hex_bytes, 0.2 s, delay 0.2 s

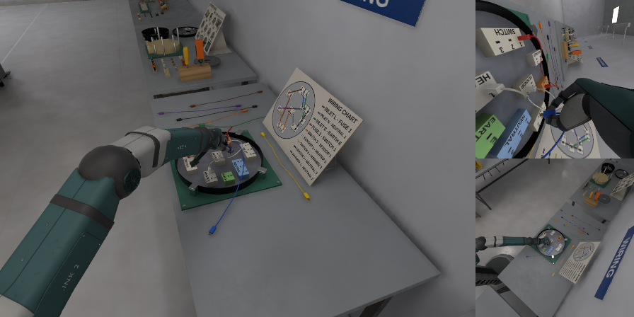R -31 644 821, 58 77 26, -28 -10 95, 0, tips 12 37 124, 20 58 126, 6 45 63. Base. Camera 766, 0 65 76, 100 0 0

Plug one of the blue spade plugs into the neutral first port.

8197F38CD81C7FB7FFFFF8087DB8117FA818809800800800800800800
